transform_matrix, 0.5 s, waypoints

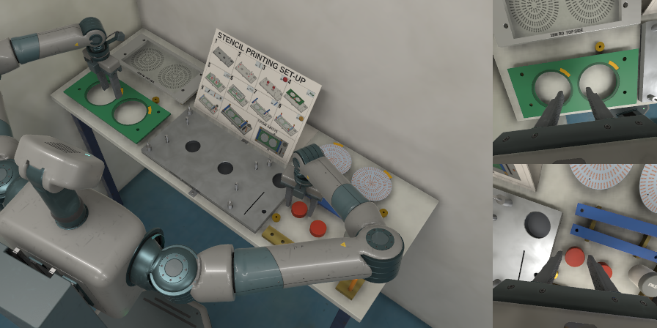R 525 -356 29, 0 0 -100, -1 -100 0, 63. L 612 407 91, 0 0 -100, -19 -98 0, 56. Base. Camera -203 -545 1339, 50 26 -83, 46 -89 0
right matrix: 1.000 -0.015 0.001 0.525 -0.015 -1.000 0.001 -0.356 0.001 -0.001 -1.000 0.029; gripper: 0.063
left matrix: 0.982 -0.190 0.001 0.612 -0.190 -0.982 0.003 0.407 0.000 -0.003 -1.000 0.091; gripper: 0.056
base: 0.000 0.000 0.000

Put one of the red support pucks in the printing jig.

right matrix: 1.000 -0.025 0.002 0.525 -0.025 -1.000 0.000 -0.354 0.002 0.000 -1.000 0.040; gripper: 0.041
left matrix: 0.982 -0.189 0.000 0.612 -0.189 -0.982 0.001 0.408 0.000 -0.001 -1.000 0.091
